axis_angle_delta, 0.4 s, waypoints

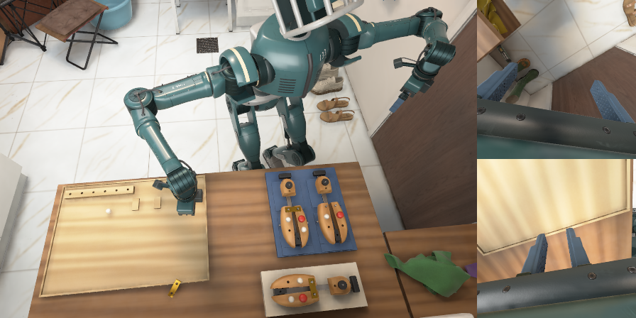R 335 -514 878, 0 0 -100, -90 44 0, 30. L 317 322 981, -1 0 -100, -39 92 0, 110. Base. Camera 653 -509 1756, -41 21 -89, 43 90 2

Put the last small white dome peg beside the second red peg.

right position: -6.9 -13.5 0.0; rotation: -0.02 0.03 -1.00 19.7
left position: 0.0 0.0 0.0
base: 0.0 0.0 0.0
